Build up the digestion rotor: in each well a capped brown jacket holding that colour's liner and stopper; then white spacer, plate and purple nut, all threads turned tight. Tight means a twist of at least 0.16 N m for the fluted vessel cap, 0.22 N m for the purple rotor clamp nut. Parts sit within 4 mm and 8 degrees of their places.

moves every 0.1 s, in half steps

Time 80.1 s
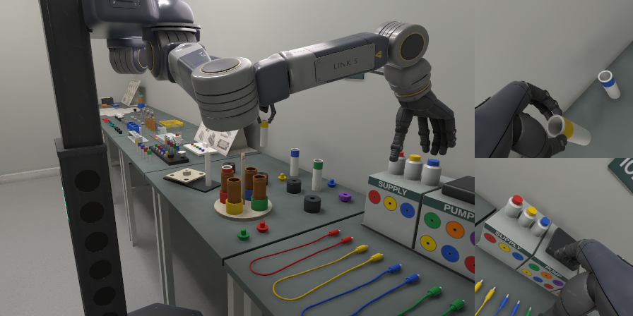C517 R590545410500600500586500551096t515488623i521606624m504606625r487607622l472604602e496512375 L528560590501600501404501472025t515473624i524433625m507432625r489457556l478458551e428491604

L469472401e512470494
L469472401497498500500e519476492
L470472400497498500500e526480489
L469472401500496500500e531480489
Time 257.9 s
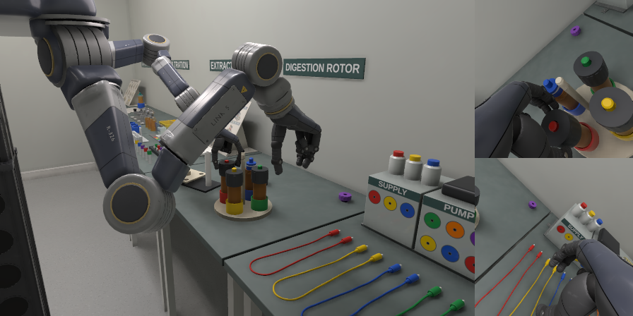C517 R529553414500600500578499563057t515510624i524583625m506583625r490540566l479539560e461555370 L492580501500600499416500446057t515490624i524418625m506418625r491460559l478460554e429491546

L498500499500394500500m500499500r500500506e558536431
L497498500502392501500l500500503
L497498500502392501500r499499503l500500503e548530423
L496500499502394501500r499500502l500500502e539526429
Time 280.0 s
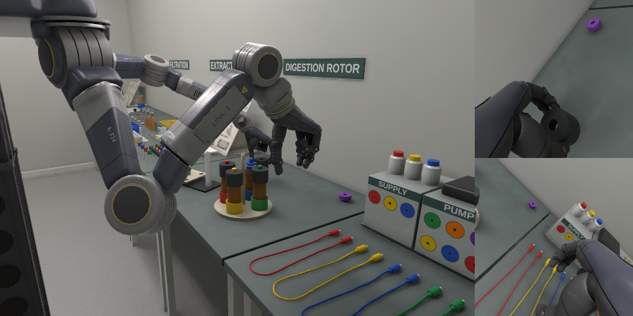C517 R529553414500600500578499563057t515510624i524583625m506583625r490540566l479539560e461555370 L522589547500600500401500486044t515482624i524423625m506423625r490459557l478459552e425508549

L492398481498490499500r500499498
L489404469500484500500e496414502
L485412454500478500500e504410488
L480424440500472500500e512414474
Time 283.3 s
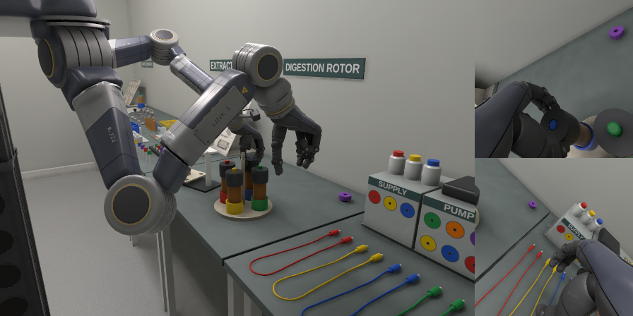C517 R529553414500600500578499563057t515510624i524583625m506583625r490540566l479539560e461555370 L511579507500600500433500426044t515482624i524423625m506423625r490457556l478459551e440489531

L497508500
hold
hold
hold
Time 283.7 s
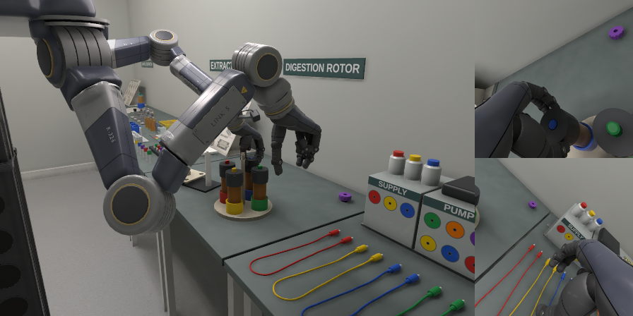C517 R529553414500600501578499563057t515510624i524583625m506583625r490540566l479539560e461555370 L511579507500600500433500426044t515482624i524423625m506423625r490457556l478459551e440489531

L496510502t502477495i498512498m501510498
L498512503500506500500t502481496i498510498m501508498
L498512503500546500500t501483497i498509499m501507499e484496528
L496514502500586500500t501484497i498508499e461498561
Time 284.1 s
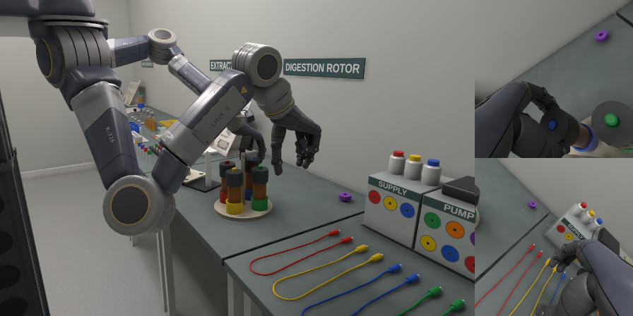C517 R529553414500600501578499563057t515510624i524583625m506583625r490540566l479539560e461555370 L512579507500600500423500436044t515483624i523423625m507423625r490457556l478459551e438489533

L495512504500594500500t501481497i499509499e455516569
L493512502499586502500t502476495i499512498m500510498e461518555
L494512501499578502500t502473494i499513498m500511498e469506537
L496512502500564500500
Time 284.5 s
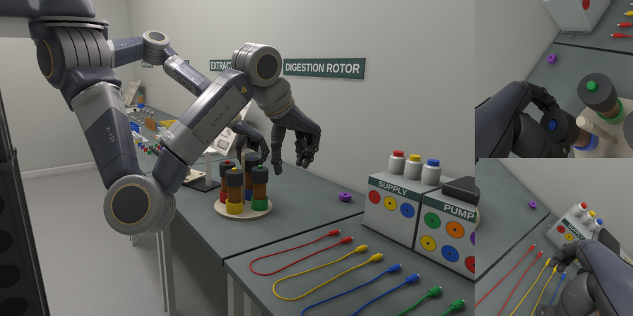C517 R529553414500600500578499563057t515510624i524583625m506583625r490540566l479539560e462555370 L511579507500600500400500501044t515483624i523424625m507424625r490457556l478459551e429489545

L496512502500554500500t502474494
L496512502500550500500
L496512502500550500500t501475495i498512498m500510498
L496512502500554500500e475592523
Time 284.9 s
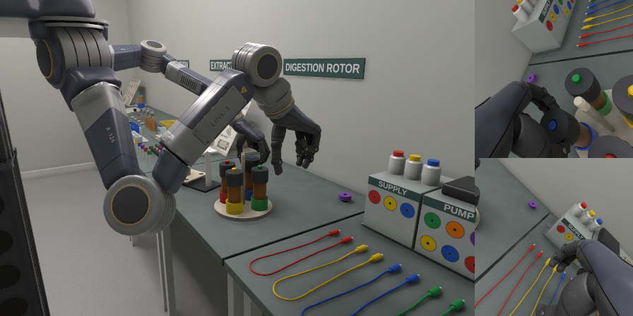C517 R529553414500600501578499563057t515510624i524583625m506583625r490540566l479539560e462555370 L512579507500600500407500537044t515483624i523424625m507424625r490457556l478459551e425496551

L496510502500558500500e475612513
L496510502500562500500t501477495i499511498m500509498e488608493
L496510502500566500500e502592474
L496512502500578500500e531562453
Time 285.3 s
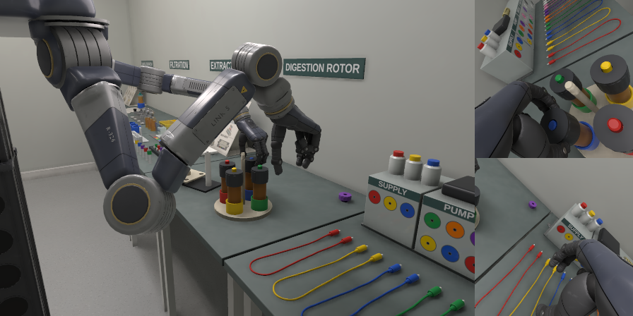C517 R529553414500600500578499563057t515510624i524583625m506583625r490540566l479539560e462555370 L512579507500600501434500575044t516483624i523423625m506424625r490457556l478459551e422516550

L496512502499588502500t500480497i499509499m500508499
L496506499499566502500t500492499i499504500m500503500
L496498499t500501500i500499500m500499500
L494498501500506500500t500502500i500498500m500498500
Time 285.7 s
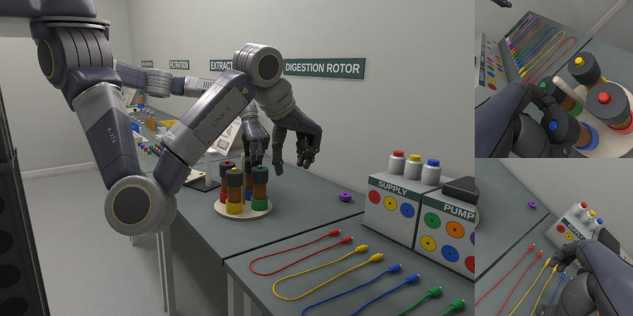C517 R529553414500600501578500563057t515510624i524583625m506583625r490540566l479539560e462555370 L511579507499600500466500594047t516485624i523422625m506423625r490457556l478459551e430519541

L494498501500498500500t500503500i500497500m500497500
L496498502500470500500t500503500i500496500m500496500
L497498500501434498500t499504500i500496500m500496500r500501502l500500502e454500551
L497498500501418498500i500498500r500502506l500501503
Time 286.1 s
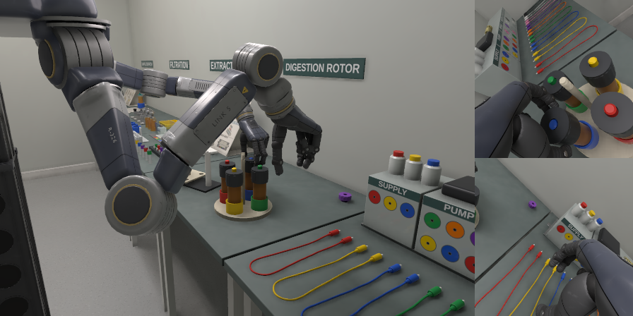C517 R529553414500600501578500563057t515510624i524583625m506583625r490540566l479539560e462555370 L511580507499600501438499578055t515489624i523418625m506418625r490458558l478459552e425519547

L496496499498424499500r500501505l501502506
L496496499498432499500e482464527
L498498499500434500500r500500502l500500503
L498500499500436500500r500500502l500500502e498480506
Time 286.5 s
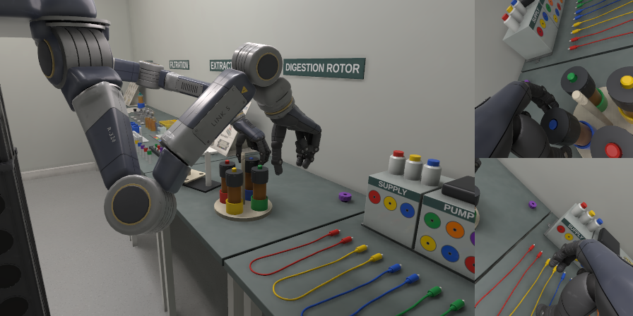C517 R529553414500600501578499563057t515510624i524583625m506583625r490540566l479539560e462555370 L511579507500600501407499538057t515490624i523418625m506417625r490459563l478460557e420512553

L497500498498436499500l500500502e498522496
L497500500498434499500r500500502e500548487
L499498502500422500500e509568469
L499498502500404500500t500498500i500501500m500501500r500501502
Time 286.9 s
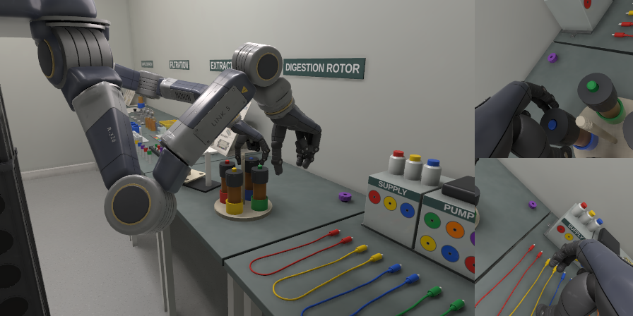C517 R529553414500600500578500563057t515510624i524583625m506583625r490540566l479539560e462555370 L511579507499600500400499493057t515490624i523418625m506417625r490459565l478461559e420520550

L499498502500392500500t500494500i500505500m500505500
L500498500503390500500
L497500500503418500500t500495500i500505500m500505500e551502439
L497500500503462500500t500501500i500504500m500504500
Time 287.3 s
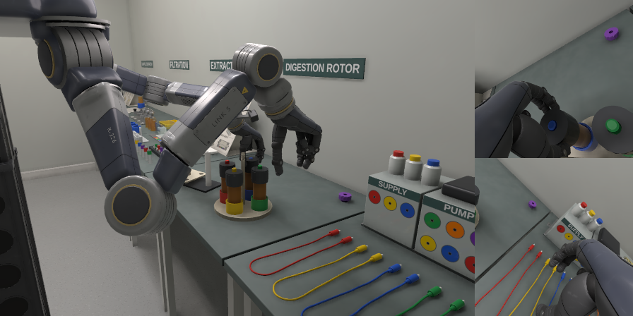C517 R529553414500600501578499563057t515510624i524583625m506583625r490540566l479539560e462555370 L511579507501600500432500427048t515485624i523423625m506422625r490460566l478461559e430525538

L496504502t501485498i500507499m500507498r500500499l500500499
L496510502t503469493i499513498m500513496r500500497l500500497
L496512502499528502500t504458487i498517496m499517494l501500497
L496512502499572502500t504462488m499516495r500500497e457504550
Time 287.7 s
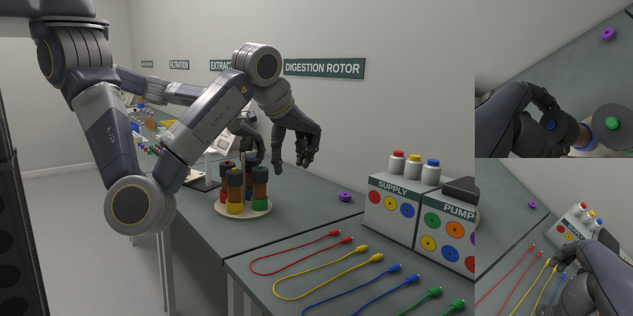C517 R529553414500600501578499563057t515510624i524583625m506583625r490540566l479539560e462555370 L511580507500600500423500437043t515483624i523425625m506424624r490460563l479461557e430525538

L496512502499598502500t503464489m500517495r500500497l501499498e445498563
L495510504500598500500t503468491i499516497m501515496l500499498e452486557
L496512502500592500500t501474494i499513498m501512498r500500497l500500498e465476543
L498512503499582502500t501479496i499510499m500510499l500500498
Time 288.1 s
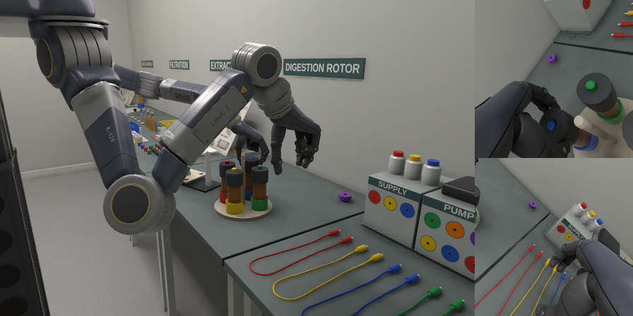C517 R529553414500600500578499563057t515510624i524583625m506583625r490540566l479539560e462555370 L511580507500600500400500502044t516483624i524424625m506424625r491460560l479460554e420521550

L498510503499574502500t500483497i499508499m500508499r500499497l500499498
L498510503500570500500t500488498i499506499m500506499l500499498
L498510503500570500500t500489498i499505499m500505499r499499498l500499498
L498510503500572500500t500487498i499506499m500506499
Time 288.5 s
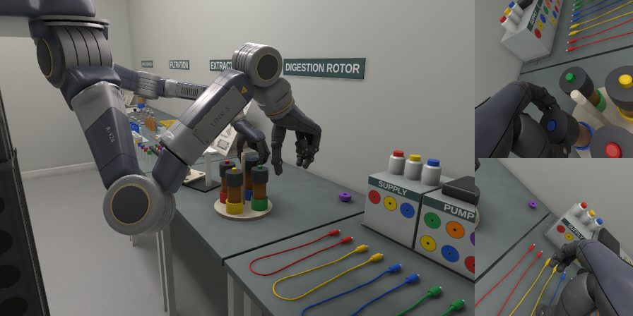C517 R529553414500600501578499563057t515510624i524583625m506583625r490540566l479539560e461555370 L511580507500600500411500545045t516484624i524424625m506424625r490459557l478459552e418521551

L496510502500574500500t500480497i499509499m500509498r499499499
L496510502500580500500t500473494i499512498m500512497r500498499
L498510503500588500500t500472494i499513498e561496443
L497506500500572500500t500486498i499506499m500506499r500499500e558484446
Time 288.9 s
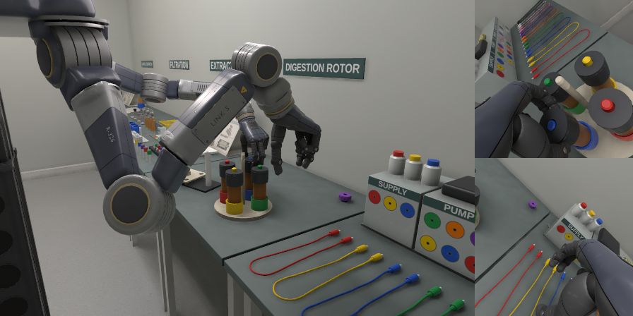C517 R529553414500600500578499563057t515510624i524583625m506583625r490540566l479539560e461555370 L511580507500600500457500590044t516483624i524424625m506424625r490457556l478459551e426523543

L497498500500538500500t500501500i499500500m500500501r500501500
L496496502t500502500i500498500m500498500
L496496502t500503500i500497500m500497500r500501500
L496496502500480500500t500503500i500496500m500496500
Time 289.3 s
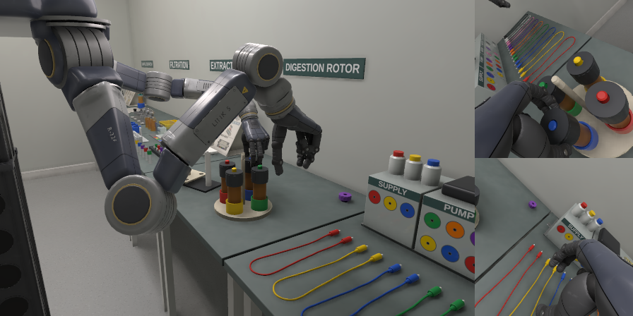C517 R529553414500600500578500563057t515510624i524583625m506583625r490540566l479539560e462555370 L511580507500600500466500594049t516486624i524422625m506422625r490458556l478459551e430521540

L498498503500442500500t500504500i500496500m500496500
L496500502500418500500r500501502l500501501e446506555
L496498499500418497500t499501500i500498500r500500504l500501503
L497496498498424499500r500501503l500501503
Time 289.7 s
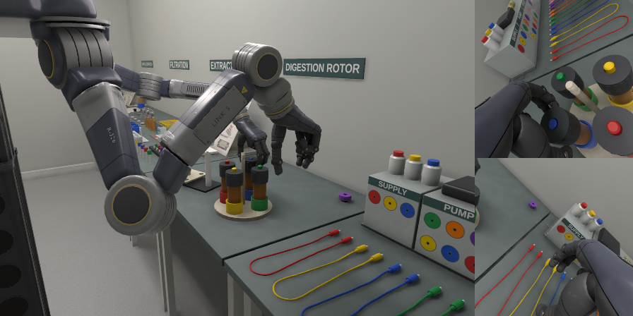C517 R529553414500600500578499563057t515510624i524583625m506583625r490540566l479539560e462555370 L511580507500600501425499566056t516490624i524418625m506418625r490459558l478459552e420522550

L498498496498426499500m500499500r500501506l501501506e482502514
L497500498500424500500l501501504e485532496
L497500498500422500500r500500504l500500503e494558475
L500498500500416500500r500500502l500500502e502574454
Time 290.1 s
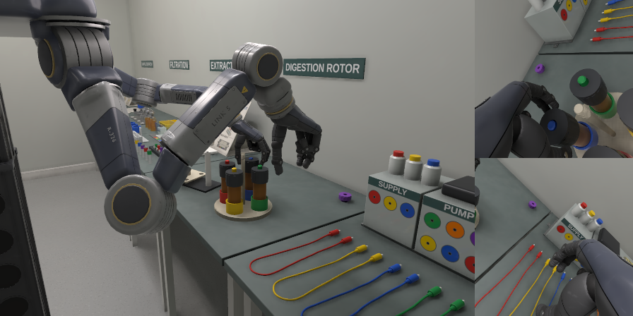C517 R529553414500600501578499563057t515510624i524583625m506583625r490540566l479539560e462555370 L511580507500600500401500515057t515489624i524418625m506417625r490460564l479461558e417528550

L499498502500406500500r500500502e519566442
L498500503500396500500t500494500i500505500m500505500
L499500502502392501500
L499500502502404501500i500505500m500505500
